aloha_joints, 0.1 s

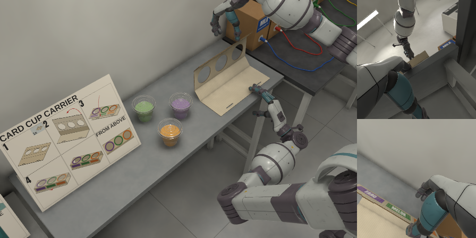R joints 106 21 -50 76 54 -99 30, 886 -80 1065, -25 -3 -97, 95 17 -25, 84, tips 21 5 153, 30 110 154, 5 110 155. L joints 66 13 -86 91 -76 -91 97, 702 -126 793, 96 15 -24, -24 -3 -97, 119, tips 22 14 152, 30 -131 153, 6 -131 154. Torso joints 399. Base. Camera -16 806 1982, 53 -38 -76, -58 -82 0
[1.157, 0.222, -1.506, 1.582, -1.325, -1.593, 1.694, 1.00, 0.022, 0.014, 0.152, 0.030, -0.131, 0.153, 0.006, -0.131, 0.154, 1.843, 0.374, -0.875, 1.323, 0.941, -1.726, 0.522, 0.71, 0.021, 0.005, 0.153, 0.030, 0.110, 0.154, 0.005, 0.110, 0.155, 0.399, 0.000, 0.000, 0.000]

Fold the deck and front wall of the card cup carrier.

[1.156, 0.222, -1.512, 1.563, -1.327, -1.590, 1.702, 0.91, 0.022, 0.014, 0.152, 0.030, -0.117, 0.157, 0.006, -0.128, 0.155, 1.897, 0.296, -0.900, 1.102, 0.981, -1.784, 0.432, 0.71, 0.021, 0.005, 0.153, 0.030, 0.110, 0.154, 0.005, 0.110, 0.155, 0.399, 0.000, 0.000, 0.000]
